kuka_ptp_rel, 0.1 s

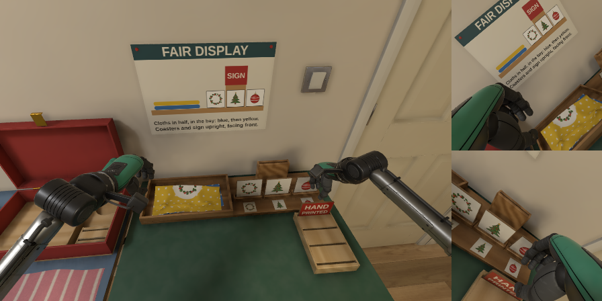R joints 20 46 -19 93 38 -61 18, 540 -347 145, 1 0 -100, 100 -1 1, 29, tips 15 24 125, 21 69 125, 3 69 125, -12 69 121, -27 72 109. L joints 11 36 -19 123 18 -56 24, 512 154 258, 41 -11 -90, -87 24 -43, 22, tips 15 -29 124, 21 -66 126, 4 -65 126, -13 -66 122, -27 -68 109. Torso joints 366. Base. Head -6 35. Camera 98 -9 658, 80 -8 -60, -10 -100 0

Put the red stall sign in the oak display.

R: PTP_REL {A1 -0.45, A2 -0.02, A3 0.02, A4 -0.63, A5 0.08, A6 0.94, A7 -0.37}
R: GRIP(29.7)
L: PTP_REL {A1 -0.03, A2 -0.01, A3 -0.01, A4 0.09, A5 -0.07, A6 -0.05, A7 0.03}
